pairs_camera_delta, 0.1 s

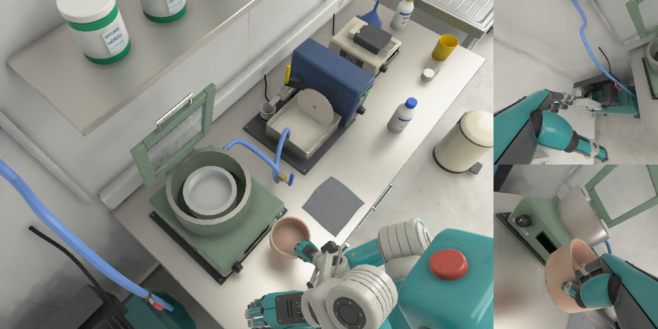R 150 263 1033, -14 33 93, -68 -71 15, 0, tips 12 26 81, 14 34 83, 2 30 80, -8 29 80, -18 32 72. L 45 207 510, 0 47 89, 100 -5 2, 63, tips 10 8 81, 14 -69 82, 3 -70 83, -8 -70 80, -19 -69 68. Camera 1209, 0 -46 -89

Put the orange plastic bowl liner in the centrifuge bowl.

R: position x=-28 y=-27 z=-39 rotation rx=-0.1 ry=+0.6 rz=+1.0 thumb thumb_x=+0 thumb_y=+27 thumb_z=-17 index index_x=-2 index_y=-19 index_z=-11 middle middle_x=+1 middle_y=-2 middle_z=-1 ring ring_x=+1 ring_y=-4 ring_z=-2 little little_x=+0 little_y=-1 little_z=+0 | L: position x=+0 y=+0 z=+0
